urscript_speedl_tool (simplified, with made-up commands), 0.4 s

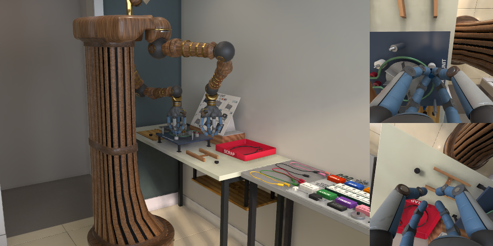R 165 610 2407, 0 100 0, -22 0 98, 36, tips 0 -28 179, 27 0 178, 0 27 178, -28 0 179. L -58 665 2679, 0 100 0, -23 0 -97, 10, tips 0 15 179, 16 0 179, 0 -15 179, -14 0 179. Base. Camera 789, 0 22 98, 100 0 0

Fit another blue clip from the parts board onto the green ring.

right: speedl(in_tool([0.000, 0.000, 0.000, 0.00, 0.00, 0.00]), a=5)
right: rq_move(208)
right: set_thumb([0.000, 0.000, 0.000])
right: set_index([0.000, 0.000, 0.000])
right: set_middle([0.000, 0.000, 0.000])
right: set_ring([0.000, 0.000, 0.000])
left: speedl(in_tool([-0.007, 0.000, 0.010, 0.00, 0.00, 0.00]), a=5)
left: rq_move(255)
left: set_thumb([0.000, 0.000, 0.000])
left: set_index([0.000, 0.000, 0.000])
left: set_middle([0.000, 0.000, 0.000])
left: set_ring([0.000, 0.000, 0.000])
set_base([0.000, 0.000, 0.000])
